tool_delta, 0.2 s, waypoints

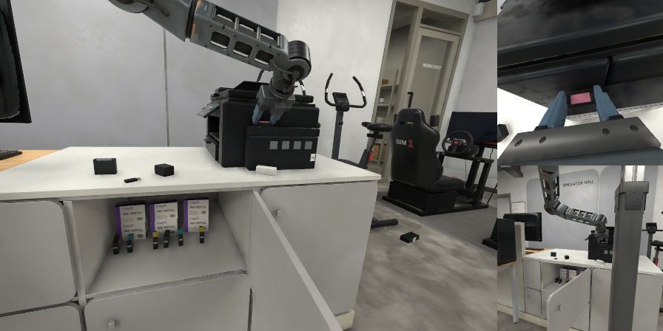R 52 22 732, -23 64 74, 95 0 30, 51. Camera 480, 1 24 97, 100 -5 0

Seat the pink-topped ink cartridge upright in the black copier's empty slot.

R499499501500499500516
